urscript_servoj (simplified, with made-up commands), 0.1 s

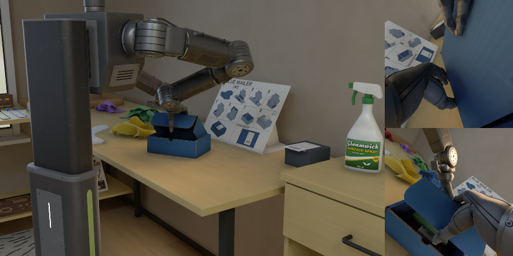R joints 80 29 -124 124 -5 -71 115, 441 -12 126, 31 20 -93, 90 26 36, 77, tips 13 -6 105, 18 84 106, 4 84 105, -11 82 102, -23 81 89. L joints 76 20 -113 61 132 -36 -59, 552 33 52, -10 -2 -99, -24 97 0, 40, tips 12 -12 104, 18 -65 106, 3 -66 105, -11 -67 102, -23 -68 92. Torso joints 796. Base. Camera -928 -1033 478, 81 55 -21, 56 -83 0
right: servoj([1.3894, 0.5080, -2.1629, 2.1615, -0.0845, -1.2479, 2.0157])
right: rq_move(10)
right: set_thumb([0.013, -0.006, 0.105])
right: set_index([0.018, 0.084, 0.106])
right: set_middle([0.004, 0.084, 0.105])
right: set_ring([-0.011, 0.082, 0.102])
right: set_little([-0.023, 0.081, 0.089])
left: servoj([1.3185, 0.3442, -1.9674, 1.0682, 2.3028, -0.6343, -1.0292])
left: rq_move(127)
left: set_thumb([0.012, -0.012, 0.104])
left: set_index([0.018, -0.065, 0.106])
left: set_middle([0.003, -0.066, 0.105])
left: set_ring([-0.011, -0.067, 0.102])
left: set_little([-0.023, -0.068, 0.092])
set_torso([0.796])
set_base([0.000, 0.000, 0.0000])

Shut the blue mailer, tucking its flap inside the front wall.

right: servoj([1.3664, 0.5010, -2.1444, 2.0917, -0.0583, -1.1829, 1.9981])
right: rq_move(60)
right: set_thumb([0.013, 0.002, 0.106])
right: set_middle([0.003, 0.081, 0.105])
right: set_ring([-0.011, 0.080, 0.102])
right: set_little([-0.023, 0.081, 0.090])
left: servoj([1.3146, 0.3416, -1.9645, 1.0605, 2.3049, -0.6378, -1.0343])
left: rq_move(130)
left: set_thumb([0.012, -0.013, 0.105])
left: set_middle([0.003, -0.065, 0.106])
